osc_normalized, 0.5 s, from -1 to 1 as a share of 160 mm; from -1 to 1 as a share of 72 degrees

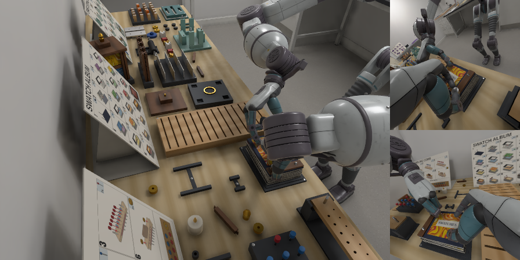R 782 151 72, 13 70 -71, 98 -18 0, 26, tips 24 26 153, 22 90 154, 9 54 91. L 836 248 64, 1 -1 -100, 61 80 0, 8, tips 27 -37 133, 27 -75 135, 9 -55 78. Base. Camera 1245 590 650, -33 -66 -67, -89 45 -1

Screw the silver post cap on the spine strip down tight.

[0.000, 0.000, 0.000, 0.000, 0.000, 0.000, 0.56, 0.000, 0.000, 0.000, 0.000, 0.000, 0.000, 0.000, 0.000, 0.000, -0.008, -0.004, 0.006, 0.004, 0.000, -0.285, 1.00, 0.000, 0.000, 0.000, 0.000, 0.000, 0.000, 0.000, 0.000, 0.000, 0.000, 0.000, 0.000]
